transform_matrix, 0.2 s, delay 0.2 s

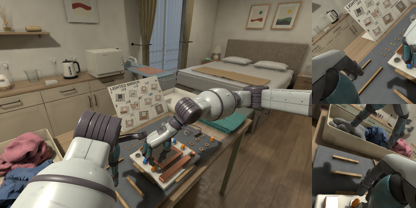R 613 96 96, 5 5 -100, 49 87 6, 12, tips 21 41 153, 33 74 154, 8 73 154. L 649 278 172, 0 0 -100, -94 34 0, 119, tips 21 12 152, 30 -128 154, 6 -128 154. Base. Camera 259 440 599, 65 -62 -44, -68 -73 2
right matrix: -0.869 0.493 0.045 0.613 0.495 0.868 0.047 0.096 -0.016 0.064 -0.998 0.096; gripper: 0.012; thumb: 0.021 0.041 0.153; index: 0.033 0.074 0.154; middle: 0.008 0.073 0.154
left matrix: -0.336 -0.942 0.002 0.649 -0.942 0.336 0.002 0.278 -0.002 -0.001 -1.000 0.172; gripper: 0.119; thumb: 0.021 0.012 0.152; index: 0.030 -0.128 0.154; middle: 0.006 -0.128 0.154
base: 0.000 0.000 0.000

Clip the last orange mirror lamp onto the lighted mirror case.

right matrix: -0.869 0.492 0.043 0.600 0.494 0.868 0.048 0.015 -0.014 0.063 -0.998 0.114; gripper: 0.024; thumb: 0.021 0.036 0.153; index: 0.033 0.080 0.154; middle: 0.009 0.081 0.155
left matrix: -0.336 -0.942 0.002 0.648 -0.942 0.336 0.002 0.278 -0.003 -0.001 -1.000 0.171; thumb: 0.022 0.012 0.152
